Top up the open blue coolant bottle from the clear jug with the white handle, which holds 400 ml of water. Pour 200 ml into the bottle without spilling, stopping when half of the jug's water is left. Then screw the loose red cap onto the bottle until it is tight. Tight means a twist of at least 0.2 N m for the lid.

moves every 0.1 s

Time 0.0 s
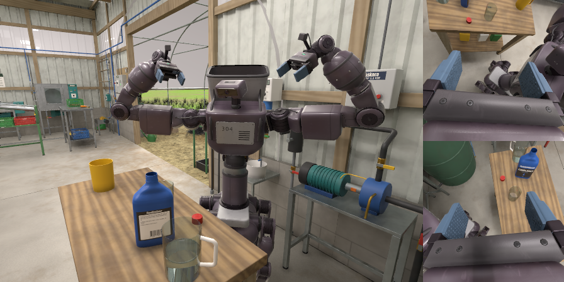C513 R457495514542557429418490444094e379532559 L574490483422560482463480591094e666529489

hold
R500504498e499505495 L500504498
R499513495501500500500e499512485 L499513494501500500500e507506504
R499523492502500500500e498522475 L498524492502500500500e511512506
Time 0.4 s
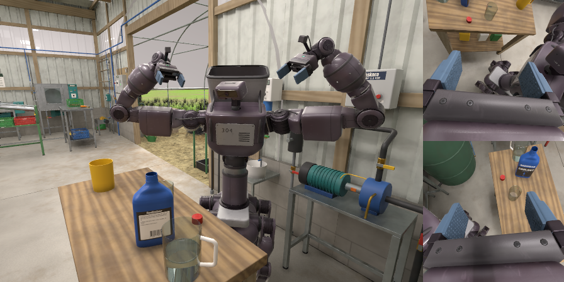C513 R457498513542558430418490443094e379534557 L574494482422560482463479591094e666530489

R499528492502500499500e498528469 L499530492502500499500e511516505
R500526497e498527470 L500528498e509518503
R501522504e498523472 L501522505e508516504
R502516507499500501500e499516476 L501516508499500501500e508512508
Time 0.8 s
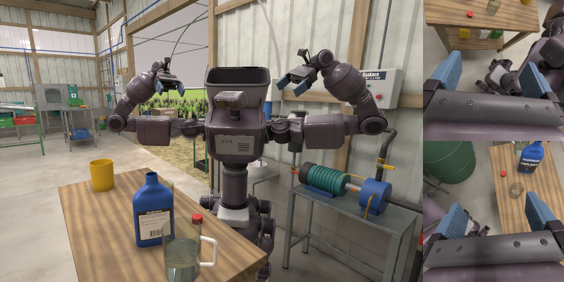C513 R457509512542558430418492443094e379545545 L574505481423561483463479590094e670537491

R501508507498500501500e500508484 L501507507498500501500e506503512
R501500508 L501500507
L500497506
hold
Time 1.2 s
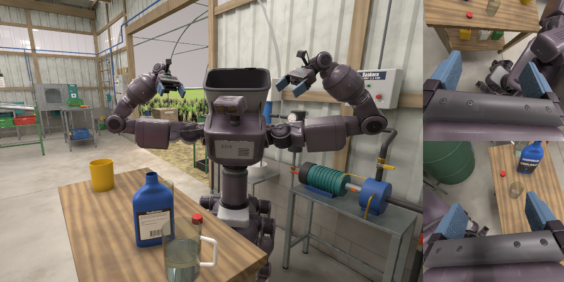C513 R457509514542557429418490444094e379546541 L574505483422560481463480591094e672537495

hold
hold
L493509487500502500468
L487517477499504500500
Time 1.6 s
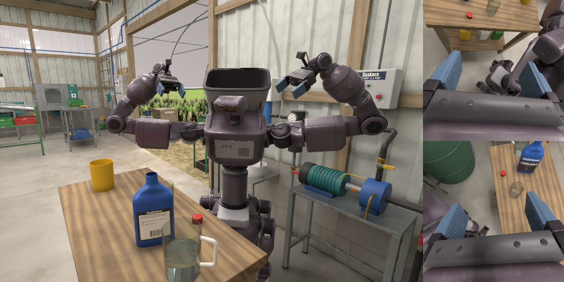C513 R457509514542557429418490444094e379547541 L572507480422560483465480591094e672538494

L481525465498506499500
L478527461498506499500e494504486
L477527460498506500500e489509474
L477528460498507500500
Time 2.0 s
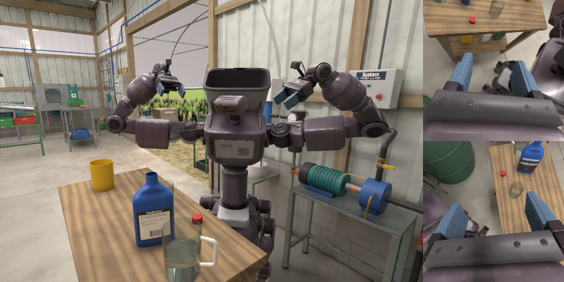C513 R457510514542557429418490444094e379547541 L564518465421560488473483595062e670539488

L477529458498507500500
L477528458498507500500
L477527460497506500500
L477527460497506500500
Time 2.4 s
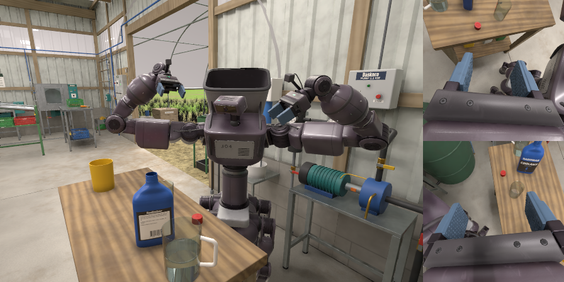C513 R457509514542557429418490444094e379547541 L554530448421561494482487597062e661549473

L477529458498506500500
L477529458498506500500
L477528459498506499500
L478527460498507499500
